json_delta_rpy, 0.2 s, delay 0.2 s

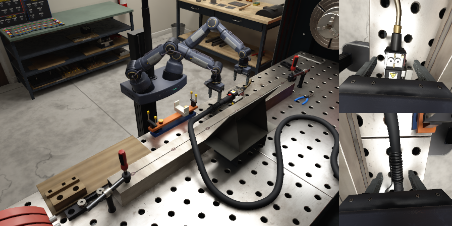R 493 121 970, 0 0 -100, -100 -7 0, 64. L 470 430 972, 0 0 -100, 100 7 0, 92. Base. Camera 1505 -1093 1988, -63 51 -59, 64 77 -2

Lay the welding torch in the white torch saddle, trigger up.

{"right": {"position": {"x": -0.9, "y": 0.4, "z": -26.8}}, "left": {"position": {"x": 0.4, "y": 0.2, "z": -27.4}, "rotation": {"roll": -0.4, "pitch": 0.1, "yaw": -0.5}}}
